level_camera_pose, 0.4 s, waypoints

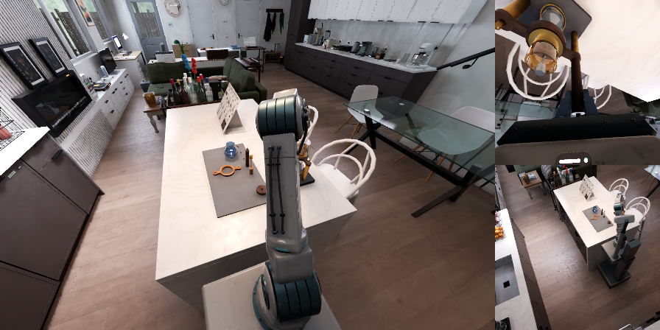R 266 459 767, 32 81 50, -85 1 53, 21. Base. Head -19 42. Camera 713, 0 67 74, 100 0 0
R567615442532581550415501553021 B500500500 E500500

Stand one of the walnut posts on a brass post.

R567617442531581550415500553000
